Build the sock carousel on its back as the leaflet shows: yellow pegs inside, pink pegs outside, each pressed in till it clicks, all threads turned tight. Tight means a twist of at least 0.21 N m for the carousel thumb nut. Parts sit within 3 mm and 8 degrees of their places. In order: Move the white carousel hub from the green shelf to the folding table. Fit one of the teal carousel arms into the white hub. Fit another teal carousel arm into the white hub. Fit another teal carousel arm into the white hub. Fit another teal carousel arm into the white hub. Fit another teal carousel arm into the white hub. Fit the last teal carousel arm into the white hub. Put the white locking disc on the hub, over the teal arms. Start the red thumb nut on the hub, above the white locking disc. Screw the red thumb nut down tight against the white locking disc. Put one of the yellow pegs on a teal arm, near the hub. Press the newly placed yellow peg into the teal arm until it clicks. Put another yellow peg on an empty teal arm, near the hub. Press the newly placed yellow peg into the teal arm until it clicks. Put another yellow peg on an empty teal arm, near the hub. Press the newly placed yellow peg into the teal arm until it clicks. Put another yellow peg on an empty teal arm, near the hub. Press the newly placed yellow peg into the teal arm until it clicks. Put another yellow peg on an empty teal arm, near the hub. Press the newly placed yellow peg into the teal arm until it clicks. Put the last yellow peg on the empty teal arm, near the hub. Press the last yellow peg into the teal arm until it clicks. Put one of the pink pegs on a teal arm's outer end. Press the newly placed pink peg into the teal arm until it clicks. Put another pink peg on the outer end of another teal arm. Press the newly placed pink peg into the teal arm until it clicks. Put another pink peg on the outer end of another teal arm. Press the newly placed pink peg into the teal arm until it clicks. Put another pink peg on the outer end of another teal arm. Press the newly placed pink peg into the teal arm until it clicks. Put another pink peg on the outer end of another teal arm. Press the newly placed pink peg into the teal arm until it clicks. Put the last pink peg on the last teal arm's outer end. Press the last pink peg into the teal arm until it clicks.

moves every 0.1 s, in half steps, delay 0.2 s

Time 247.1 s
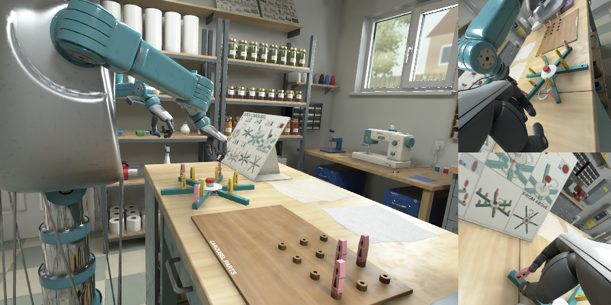C511 R490560515498600501599502484011t516527624i516562624m507543574e474498447 L434543523500600500407500538007t517469607i518438608m506456574e345498557

R498516498498500504500i499507502
Ri499507502
Ri499507502
hold
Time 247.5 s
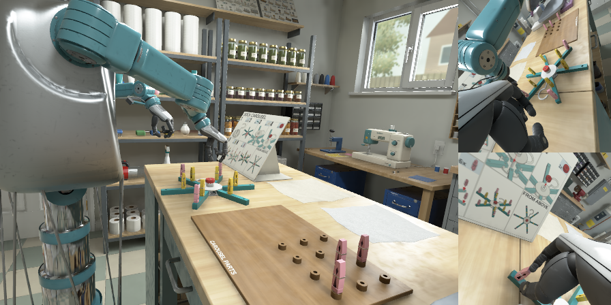C511 R490560515498600501599502484012t516527624i515564625m507543574e474498447 L434543523500600500407500538007t517469607i518438608m506456574e345498557

Ri499507502
R498504496
R502492490
R518478462500496502500
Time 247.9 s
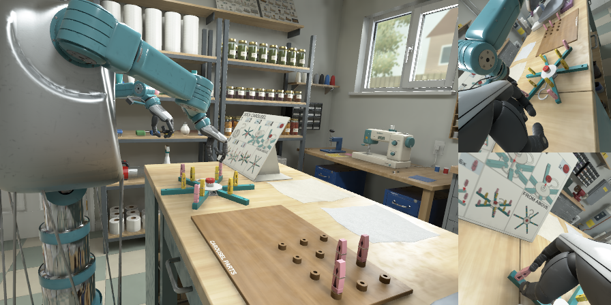C511 R489560515498600501599503484013t516527624i515567626m507543574e474498447 L434543523500600500407500538007t517469607i518438608m506456574e345498557

R533466426500492502500i500500499
R543476400500490502500i500496499e587488399
R549492386500488500500e579490385
R551500382498488500500i500497499e567492375
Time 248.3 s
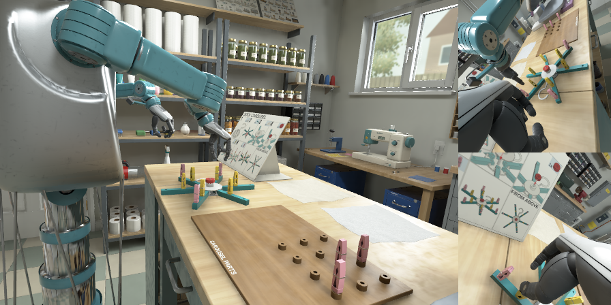C511 R496555501497600501599503489014t516527624i515569626m507543574e488496433 L434543523500600500407500538007t517469607i518438608m506456574e345498557

R551502382498488502500e553490374
R551502382498488502500e541486370
R551502382498488500500e527484370
R551504382500488500500e515480366
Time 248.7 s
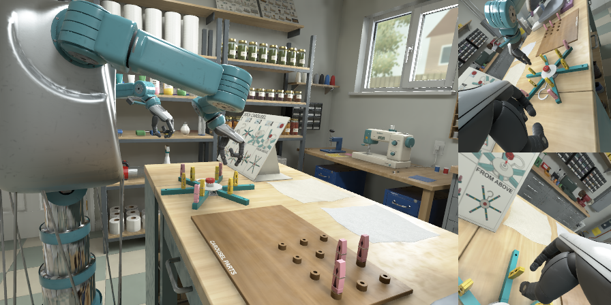C511 R507555476497600501600503498013t516527624i515566625m507543574e500494405 L434543523500600500407500538007t517469607i518438608m506456574e345498557

R551504382500488500500e503476366
R551502382498488502500e491472370
R549502382498486502500e477472374
R549502384500488500500e467470378
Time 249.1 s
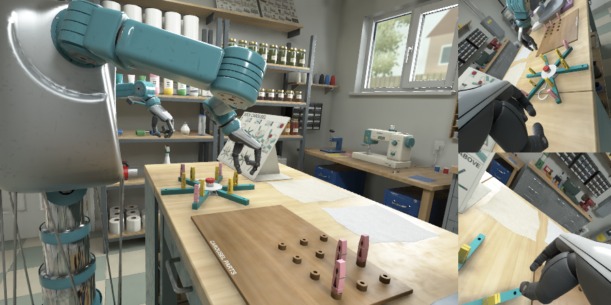C511 R518555450496600500600503508013t516527624i515566625m507543574e502489377 L434543523500600500407500538007t517469607i518438608m506456574e345498557

R551502384500488500500e459468388
R551502384500488500500
R551502382500488500500
R549502382500488500500
